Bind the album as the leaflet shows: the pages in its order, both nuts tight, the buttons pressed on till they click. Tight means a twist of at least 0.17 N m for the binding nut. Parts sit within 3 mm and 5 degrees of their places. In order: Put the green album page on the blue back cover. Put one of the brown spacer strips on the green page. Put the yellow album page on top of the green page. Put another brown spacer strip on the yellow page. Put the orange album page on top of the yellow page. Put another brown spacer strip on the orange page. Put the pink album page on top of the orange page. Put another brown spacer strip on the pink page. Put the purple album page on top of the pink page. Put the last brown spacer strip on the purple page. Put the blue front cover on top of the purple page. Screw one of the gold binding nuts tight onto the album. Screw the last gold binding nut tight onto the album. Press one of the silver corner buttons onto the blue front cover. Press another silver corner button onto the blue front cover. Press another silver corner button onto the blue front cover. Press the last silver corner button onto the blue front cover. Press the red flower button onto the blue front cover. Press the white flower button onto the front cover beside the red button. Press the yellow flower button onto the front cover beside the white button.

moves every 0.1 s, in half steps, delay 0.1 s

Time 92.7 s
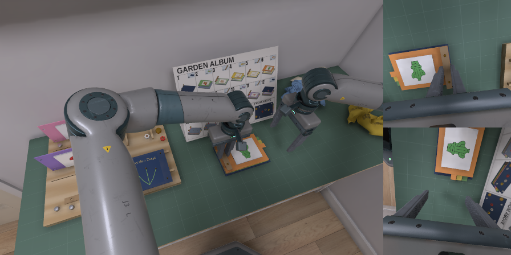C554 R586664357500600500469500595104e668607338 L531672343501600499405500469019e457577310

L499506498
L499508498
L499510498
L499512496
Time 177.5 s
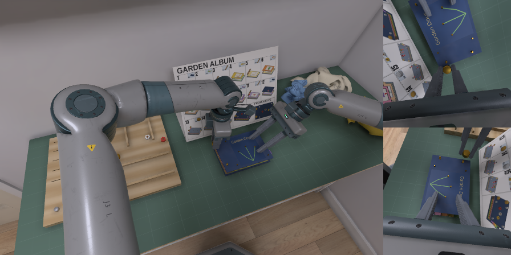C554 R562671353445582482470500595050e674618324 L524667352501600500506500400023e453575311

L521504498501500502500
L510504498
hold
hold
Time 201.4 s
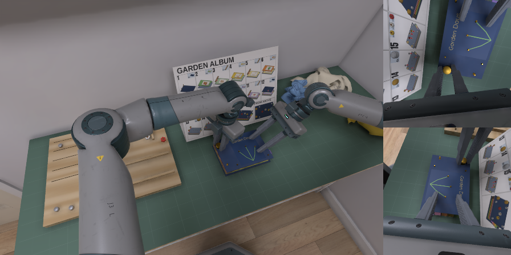C554 R562671353445581482469500595050e674617324 L528671352500600500560500420024e453594313

L499500496500454500515e505498502
Re494508502 L499500496500408500509
L499500498498370501500
L499498498500358500500e503500501
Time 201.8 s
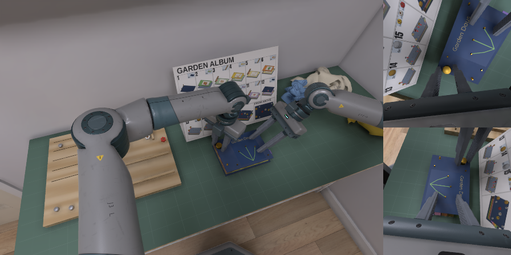C554 R562671353445582482469500595050e674617324 L528672352500600500580500441033e453594313

L500498500500356500500
Re496504501 L499498498500356500500e503494501
L499500498500354500500
L499498498500354500500
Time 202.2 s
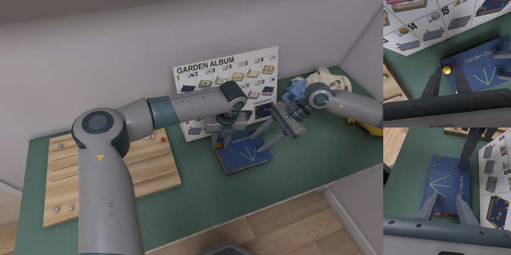C554 R562671353445581482469500595050e674617323 L528672352500600500598500518033e453593313

L497498499500354500500e503498501
L497498499500356500500
Re497502503 L497498499500356500500e503494501
L499500498500356500500
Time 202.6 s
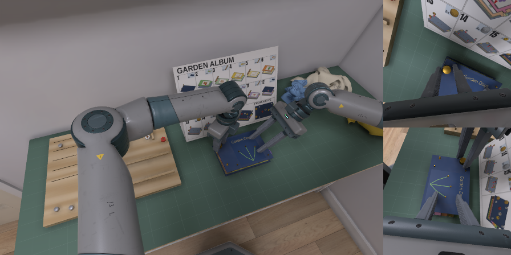C554 R562671353445581482469500595050e674617323 L528672352500600500554500584033e453593313

L499498498500354500500
L499498498500354500500e503498501
Re494508502 L499498498500354500500
L499498498498356501500e502492499
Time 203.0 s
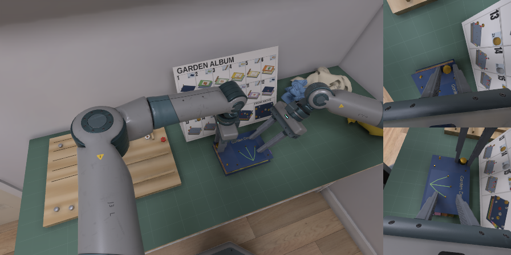C554 R562671353445581482469500595050e674617324 L528672352500600500475500597033e453592313

L499500498497356499500
L499496498499356498500
L499498498500354500500e503498501
L499498498500354500500
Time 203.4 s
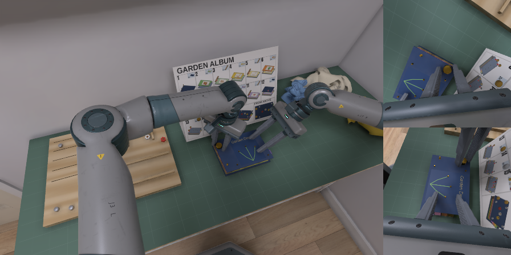C554 R562671353445581482469500595050e674618324 L528672352500600500412501548033e453591313

L499500498498354501500e504490500
L499500496500362500500
L497498499500402500500
L499496498500452500479
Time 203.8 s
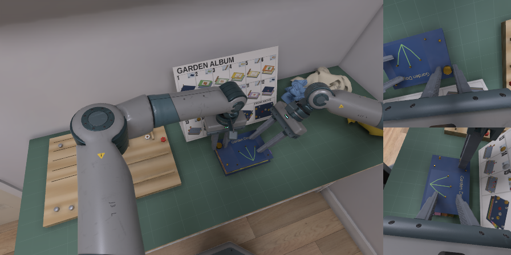C554 R562671353445581482469500595050e674618324 L528672352500600500405500470033e454590313

L499498498499520498500
L499500496500574500500
L499500498500608500500
L499500498500622500500e500506500
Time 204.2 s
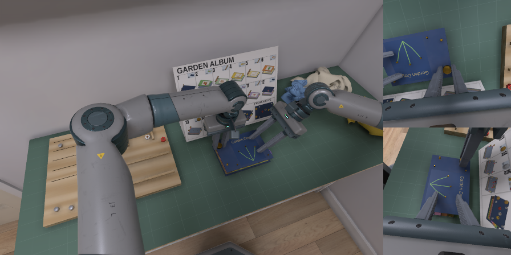C554 R562671353445582482469500595050e674618324 L528671352500600500402500480024e454590313

L499500498499626498500
L499500498499628498500
L499500498499628498500e498508501
Re496498501 L499500498501628497500
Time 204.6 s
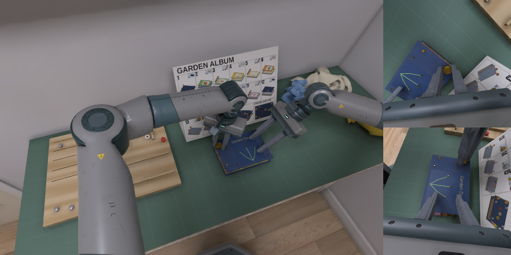C554 R562671353445582482469500595050e674618324 L528672352500600500413500549024e454591313

L499500498501626497500
L499500498499620498500e500508500
L499500498500586500500
L499500498500548500500
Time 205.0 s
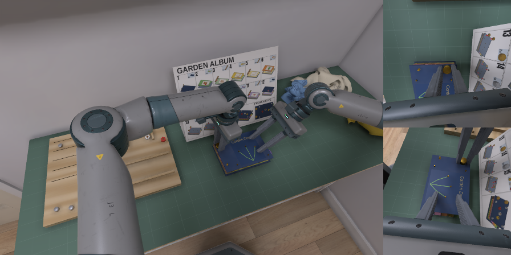C554 R562671353445582482469500595050e674617324 L528672352500600500465500594024e453592313

hold
L499500498500506500500
hold
hold
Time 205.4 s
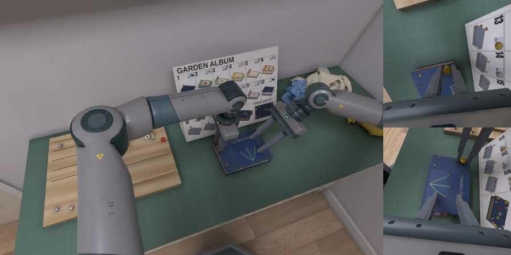C554 R562671353445581482469500595050e674617323 L528672352500600500478500597024e453592313

hold
L499500498500516500500
L499500498500534500500
L499500498500548500500
L499500498500554500500
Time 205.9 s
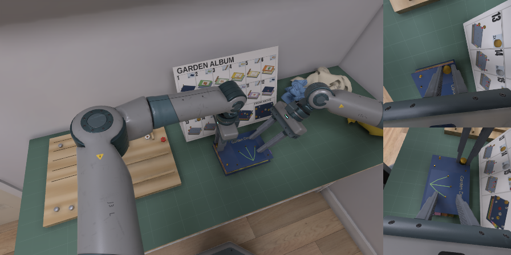C554 R562671353445582482469500595050e674617323 L528672352500600500485500599024e453592313

L499500498500556500500
L499500498500556500500
Re497504503 L499500498500556500500e503498501
L499500498500556500500
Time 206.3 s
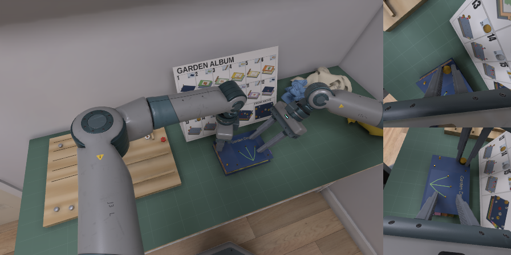C554 R562671353445582482470500595050e674617323 L528672352500600500516500599024e453593313

L499500498500556500500
L499500498500556500500
L499500498500556500500
L499500498502554499500
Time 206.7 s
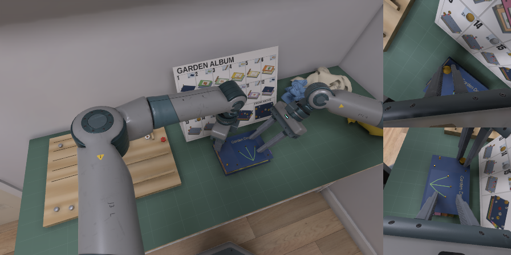C554 R562671353445582482470500595050e674617324 L528672352500600500545500589024e453592313

L499500498502544499500
L499500498500532500500
L499500498500524500500
L499500498500520500500
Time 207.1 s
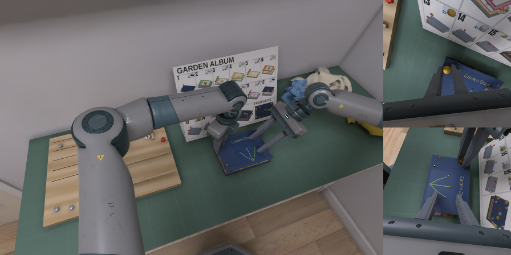C554 R562671353445581482470500595050e674617324 L528672352500600500567500574024e453593313

L499500498500520500500
L499500498500520500500
L499500498500520500500
L499500498500520500500
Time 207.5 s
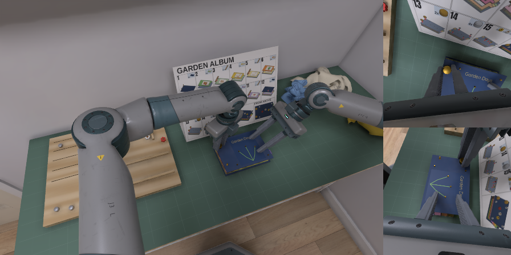C554 R562671353445582482470500595050e674617324 L528672352500600500575500567024e453593313

L499500498502520499500e503498501
L499500498502520499500
L499500498500518500500
L499500498499518498500
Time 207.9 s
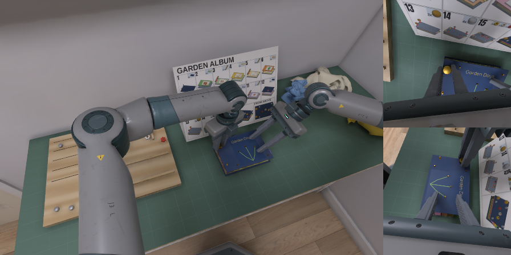C554 R562671353445582482470500595050e674617324 L528672352500600500581500558024e453593313

L499500498499520498500
L499500498499520498500
L499500498502520499500
L499500498502520499500
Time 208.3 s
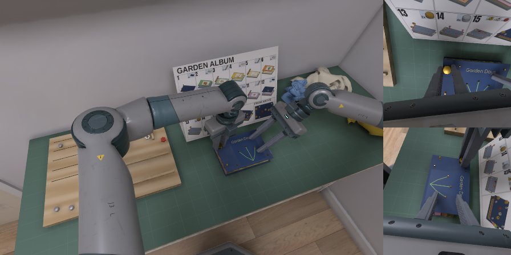C554 R562671353445581482470500595050e674617324 L528672352500600499587500550024e453593313

L499500498502520499500
L499500498500520500500
R499498498500500500500 L499498498500496500500
hold
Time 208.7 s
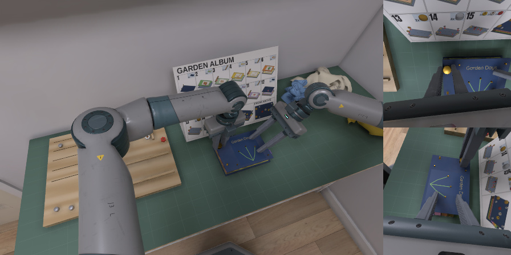C554 R562671353445581482470500595050e674617324 L528672352500600500591500541024e453593313

hold
hold
hold
R499502498 L499498498500498500515
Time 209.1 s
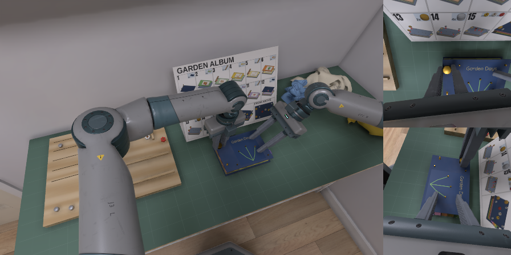C554 R562670353445581482470500595050e674617324 L528672352500600500590500544024e453593313

L499496498502498499510
R499506498
hold
hold
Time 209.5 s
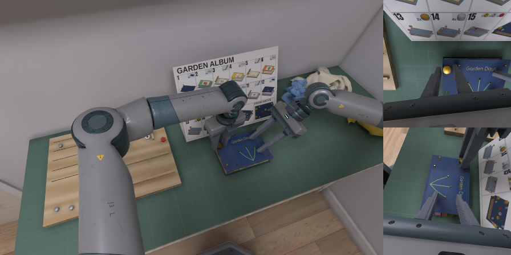C554 R562671353445581482470500595050e674617324 L528671352500600500589500545034e453593313

R499506498
L499500498500500500479
hold
hold
